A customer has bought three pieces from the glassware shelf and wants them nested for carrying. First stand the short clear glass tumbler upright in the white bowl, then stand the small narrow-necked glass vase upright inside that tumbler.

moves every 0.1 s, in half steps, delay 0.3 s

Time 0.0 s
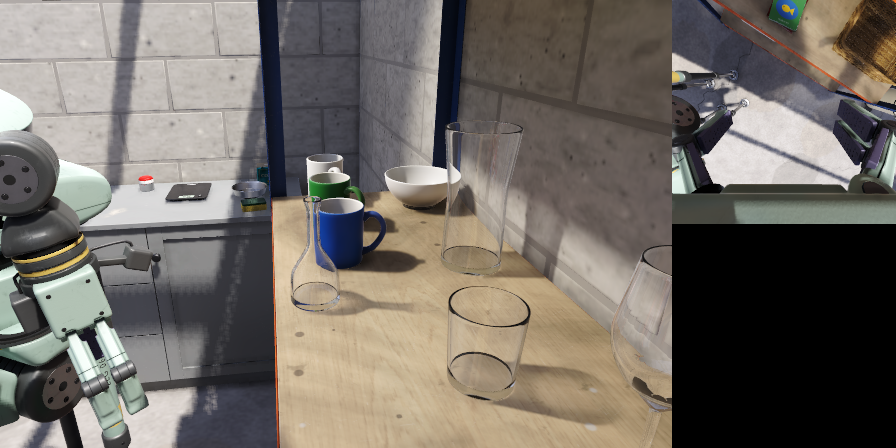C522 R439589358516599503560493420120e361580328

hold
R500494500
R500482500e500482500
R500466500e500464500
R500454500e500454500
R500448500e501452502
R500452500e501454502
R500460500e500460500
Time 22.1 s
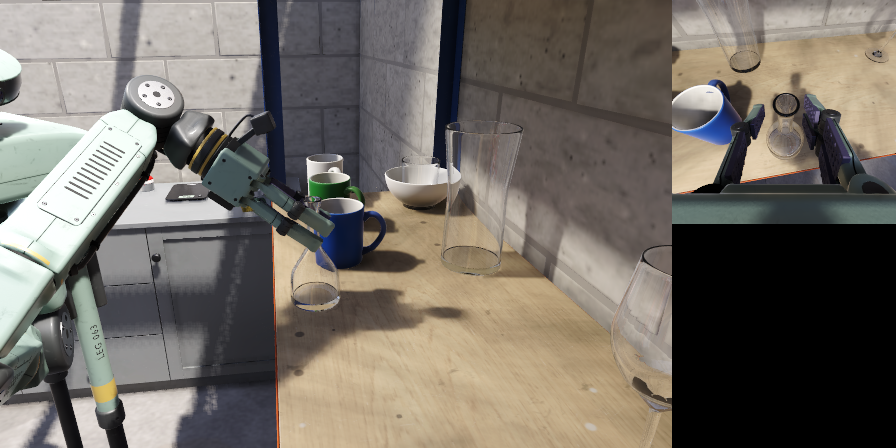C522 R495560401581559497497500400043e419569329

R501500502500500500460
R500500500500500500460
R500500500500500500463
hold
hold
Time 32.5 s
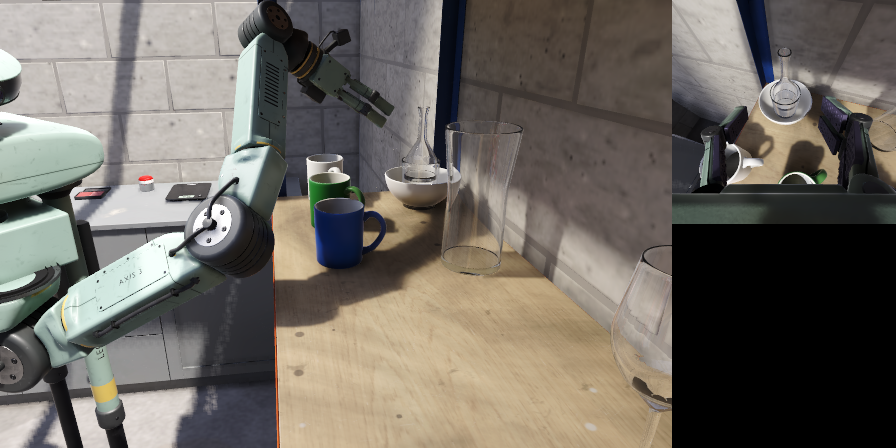C522 R518536487573559536542502409090e465565403

hold
hold
hold
hold
hold
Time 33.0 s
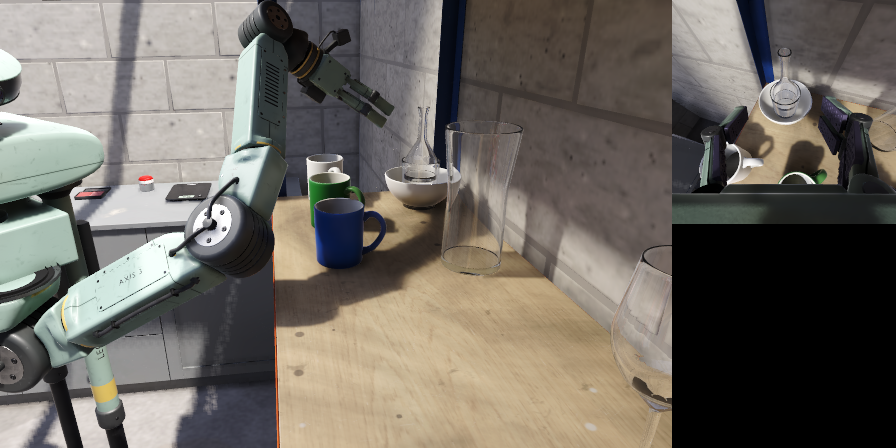C522 R518536487573559536542502409090e465565403

done
